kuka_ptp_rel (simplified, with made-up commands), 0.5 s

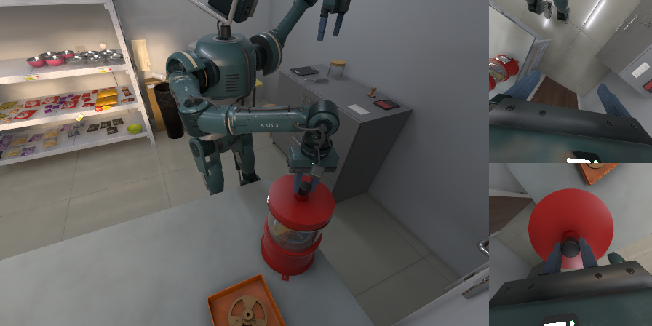R joints 93 30 -81 59 87 -101 -107, 596 -242 329, 0 0 -100, -69 -72 0, 32. L joints -9 133 47 100 -39 108 -139, 318 269 579, 0 0 -100, 0 100 0, 110. Torso joints 487. Base. Camera 763 -653 775, -52 54 -66, 72 70 1

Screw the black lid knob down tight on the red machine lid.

R: PTP_REL {A1 0.92, A2 -0.38, A3 -0.59, A4 -0.72, A5 0.58, A6 -0.25, A7 57.36}
R: GRIP(1.4)
L: PTP_REL {A1 -0.08, A2 0.64, A3 0.26, A4 -1.38, A5 0.31, A6 0.78, A7 -0.45}
SET_torso({t1 -6.4})
